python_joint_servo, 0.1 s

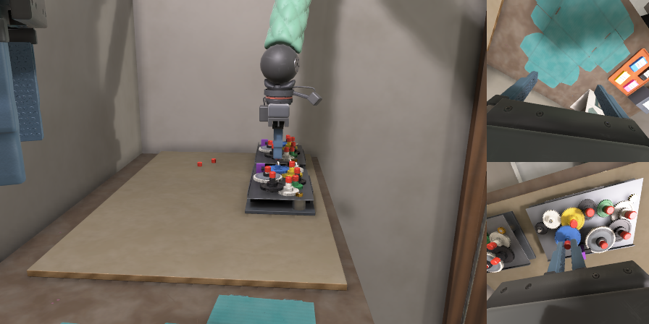R joints 3 112 -65 132 57 -31 71, 273 -610 907, 0 0 -100, 42 91 0, 13. L joints 79 28 -85 102 80 -92 74, 739 -12 1094, 0 0 -100, 0 100 0, 110. Torso joints 835. Base. Camera 693 297 1153, -33 -91 -26, -94 34 0
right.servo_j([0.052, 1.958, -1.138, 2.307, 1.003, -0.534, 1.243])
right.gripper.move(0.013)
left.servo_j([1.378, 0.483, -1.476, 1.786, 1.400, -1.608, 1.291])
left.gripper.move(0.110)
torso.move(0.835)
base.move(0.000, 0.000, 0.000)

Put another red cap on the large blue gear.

right.servo_j([0.051, 1.947, -1.139, 2.302, 0.995, -0.538, 1.249])
right.gripper.move(0.000)
